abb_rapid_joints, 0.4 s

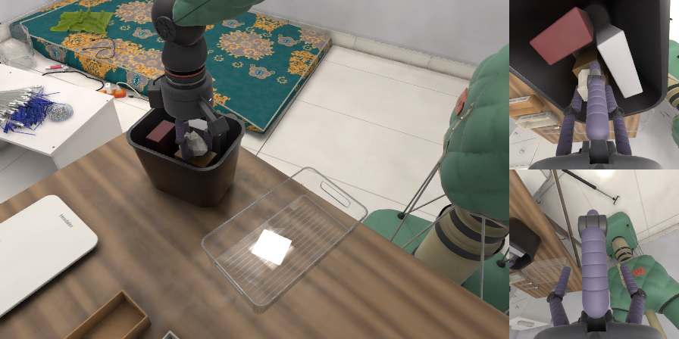R joints -23 35 14 77 -21 64 34, 563 11 300, 0 0 -100, 0 -100 0, 102. L joints 18 49 9 65 -24 53 -4, 634 381 122, 0 1 -100, 0 -100 -1, 41. Torso joints 170. Camera 331 789 600, 27 -62 -74, -90 -43 4
T_ROB_R: MoveAbsJ [-23.5,35.2,14.4,76.5,-20.6,63.6,34.4], vmax, fine, tool0;
T_ROB_R: g_MoveTo 101.9;
T_ROB_L: MoveAbsJ [18.0,48.8,8.6,65.1,-24.3,53.2,-4.1], vmax, fine, tool0;
T_ROB_L: g_MoveTo 41.0;
Set_torso [169.9];

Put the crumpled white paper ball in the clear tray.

T_ROB_L: MoveAbsJ [18.0,48.7,8.7,65.3,-24.3,53.1,-4.0], vmax, fine, tool0;
T_ROB_L: g_MoveTo 35.6;
